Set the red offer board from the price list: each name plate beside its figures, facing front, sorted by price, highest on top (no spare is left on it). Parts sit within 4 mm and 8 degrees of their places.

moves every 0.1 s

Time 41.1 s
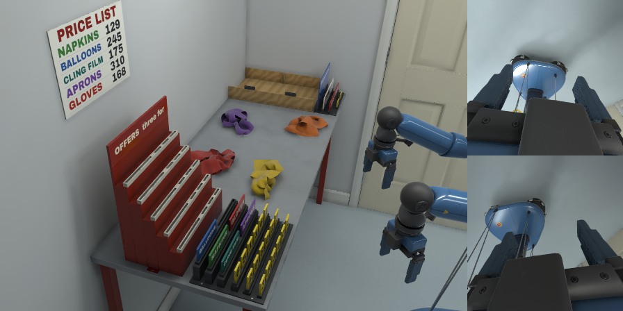C533 R621727557500600500464500593094e697692555 L608727457500600500463500593094e687676455

L500500500500500500460
L505500500500502500460
L512501499500506500460
L520502498500511500500
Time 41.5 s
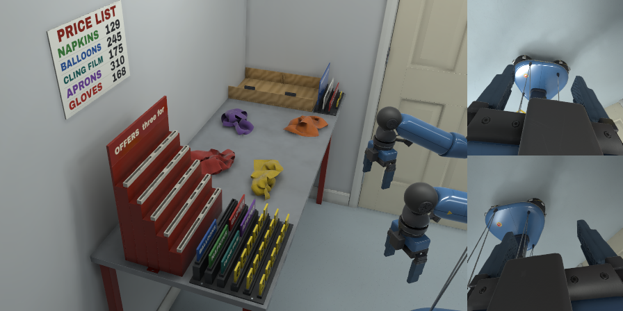C533 R620727557500600500464500593094e697692555 L610727457500600500467500595089e690677455

L527502497500515500460
R501499500 L533503496500518500460
L538504495500520500460
L541505495500522500472
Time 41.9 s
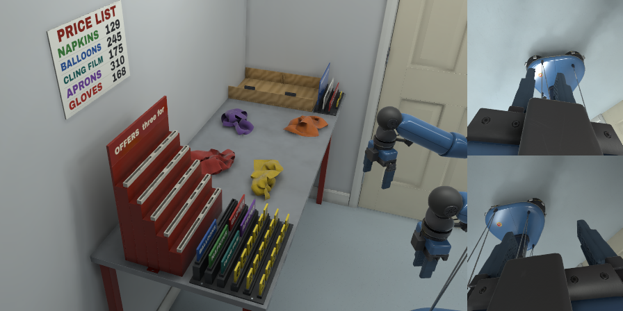C533 R621727557500600500464500593094e697692555 L626729455499600500498500600024e703685455

L544505495500525499500
L547505495500526499500
L550506495500527500500
L550506495500528500500
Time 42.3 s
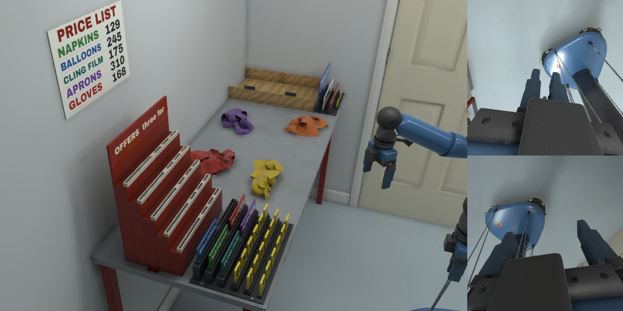C533 R620727557500600500464500593094e697692555 L648731453499600500538500593018e723691454

L550505494500528499500
L549505494500527499500
L548506495500526500500
L545506495500525500500
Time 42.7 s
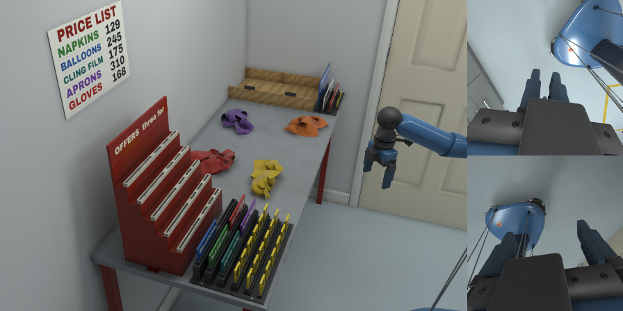C533 R621727557500600500464500593094e697692555 L669733451499600501572500570018e745692454

L542505495499523499500
L537504496499521499500
L533503497500518500500
L527503497500515500500
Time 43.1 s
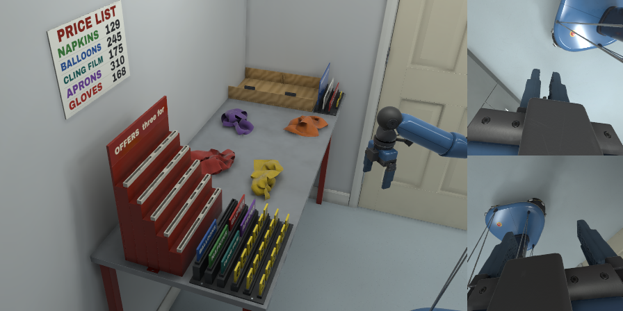C533 R621727557500600500464500593094e697692555 L684735449500600500588500547018e762689456

L521503498500512500500
L513502499500507500500
L505500499
hold
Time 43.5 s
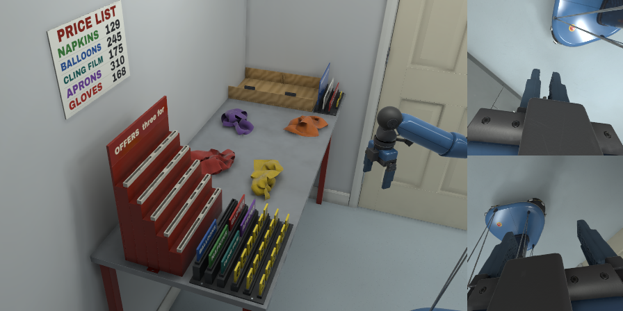C533 R621727557500600500464500593094e697692555 L690736448499600500593501537018e769687458

L500500500500500499500
hold
hold
B501500499
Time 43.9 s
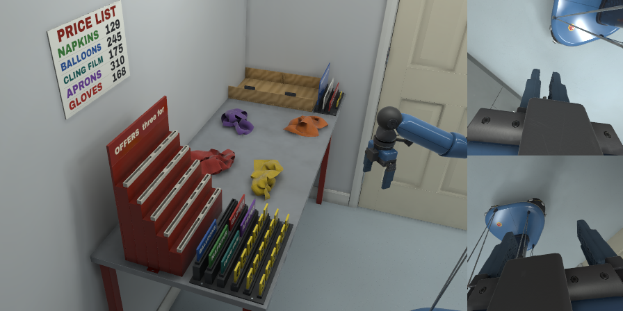C533 R621727557500600500464500593094e697692555 L690736448500600500593500537018e768687458

B504499497
B507498494
B511497490
B514496487
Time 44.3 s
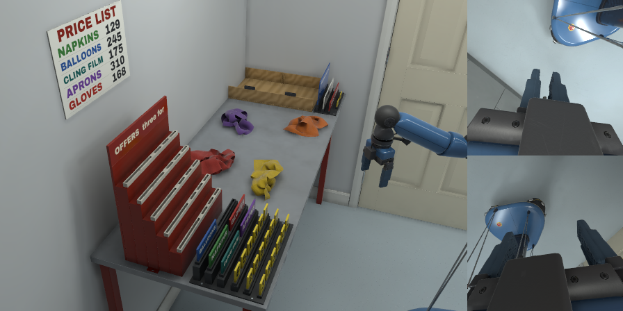C533 R619726559500600500465500594094e695692555 L686736449500600500594500535018e764687457

B518495484
B521494482
B524493479
B527492476
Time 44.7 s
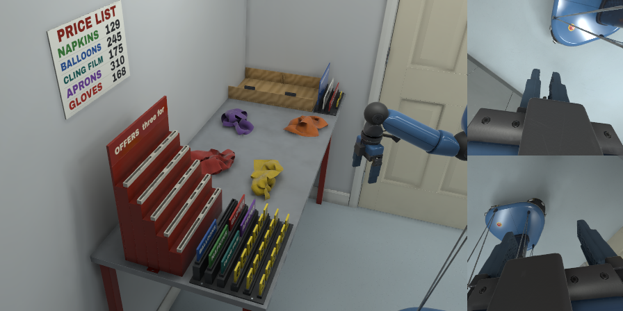C533 R611727566500600500471500596094e688692557 L671736452500600500596500529018e752687454

B529492474
B532491472
B534490469
B536489467
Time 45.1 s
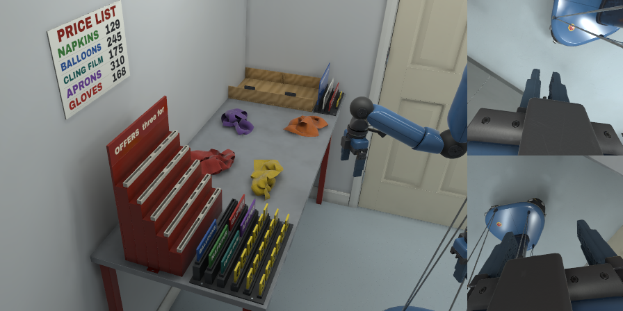C533 R603727574500600500479500598094e677692560 L653736456500600500598500521018e732687452

B538489466
B540488465
B541487463
B542487462
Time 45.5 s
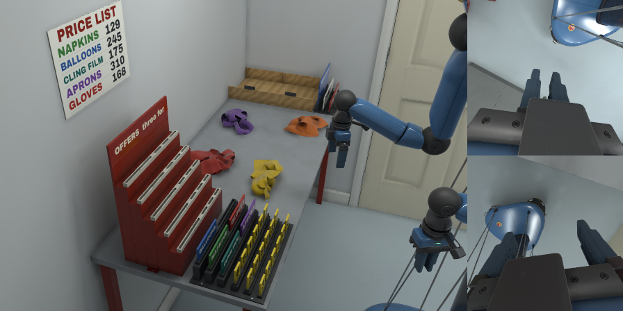C533 R591727590500600500491500600094e665692565 L626736466500600500600500509018e708687452

B542487462
B543487462
B543487461
B543488461
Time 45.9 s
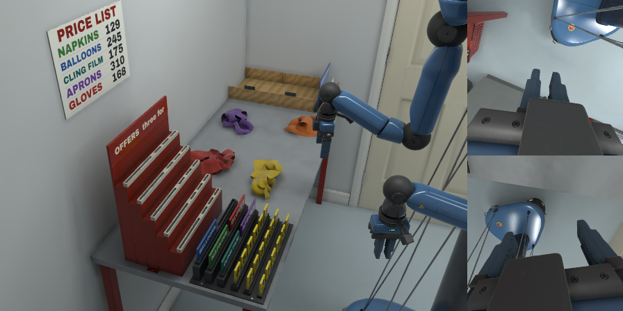C533 R582727604500600500502500600094e652692572 L605736477500600500600500498018e681687455

B542488462
B541487463
B540487464
B539488465
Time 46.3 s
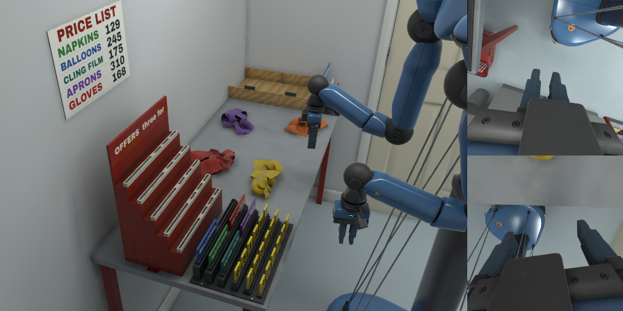C533 R574727622500600500515500599094e640692581 L580736493500600500599500486018e655687461

B538489466
B536490467
B534490469
B531491472
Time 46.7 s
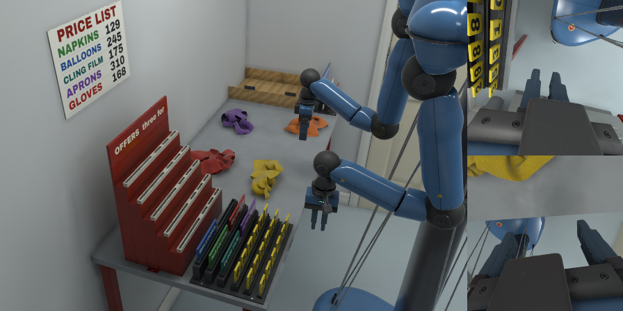C533 R570727635500600500523500597094e631692589 L564736506500600500597500477018e634687469

B529492474
B526493477
B523493479
B520494482
